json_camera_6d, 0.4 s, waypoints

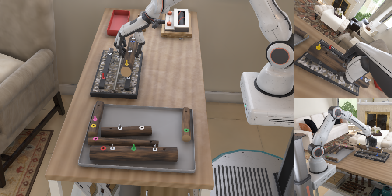R -81 -213 1853, -3 80 60, -100 -6 4, 46, tips 22 33 176, 29 100 178, 6 100 178, -17 99 173, -39 99 156. Base. Camera 1072, 2 -80 -60
{"arm": {"position": [-0.081, -0.213, 1.853], "rotation": [-0.072, 0.596, -0.800, -0.997, -0.064, 0.041], "gripper": 0.046, "thumb": [0.022, 0.033, 0.176], "index": [0.029, 0.100, 0.178], "middle": [0.006, 0.100, 0.178], "ring": [-0.017, 0.099, 0.173], "little": [-0.039, 0.099, 0.156]}, "base": [0.000, 0.000, 0.000]}

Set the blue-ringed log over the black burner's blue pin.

{"arm": {"position": [-0.082, -0.214, 1.860], "rotation": [-0.042, 0.595, -0.803, -0.999, -0.051, 0.015], "gripper": 0.031, "thumb": [0.022, 0.069, 0.165], "index": [0.029, 0.079, 0.173], "middle": [0.006, 0.090, 0.175], "ring": [-0.017, 0.093, 0.171], "little": [-0.039, 0.099, 0.155]}, "base": [0.000, 0.000, 0.000]}
